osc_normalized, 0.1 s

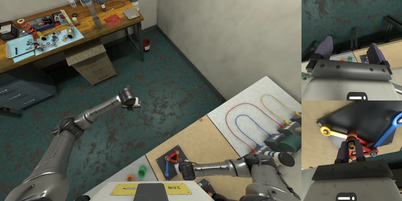R 52 -206 82, 0 0 -100, -35 94 0, 20. L 432 121 266, 0 0 -100, 0 -100 0, 94. Base. Camera 216 -1 927, 37 0 -93, -1 -100 0

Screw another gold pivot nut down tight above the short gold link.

[0.000, -0.003, -0.001, 0.000, 0.000, -0.356, 0.74, 0.000, 0.000, 0.000, 0.000, 0.000, 0.000, -1.00, 0.000, 0.000, 0.000]
